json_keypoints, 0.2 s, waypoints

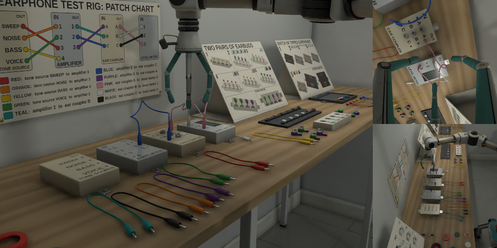R 762 -344 109, 0 0 -100, 64 -77 0, 99, tips 0 -56 200, 49 28 200, -48 27 199. Base. Camera 68 509 318, 62 -75 -25, -77 -64 0
{"arm": {"points": [761.8, -344.5, 229.4, 724.0, -298.3, 109.5, 799.4, -390.0, 109.2], "thumb": [0.0, -55.8, 199.7], "index": [48.7, 28.2, 199.5], "middle": [-48.1, 26.8, 199.5]}, "base": [0.0, 0.0, 0.000]}

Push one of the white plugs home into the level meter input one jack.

{"arm": {"points": [761.5, -344.8, 237.2, 723.4, -298.5, 117.4, 799.2, -390.5, 117.1], "thumb": [0.0, -55.6, 199.7], "index": [48.6, 28.2, 199.5], "middle": [-48.8, 28.2, 200.0]}, "base": [-0.1, 0.1, 0.000]}
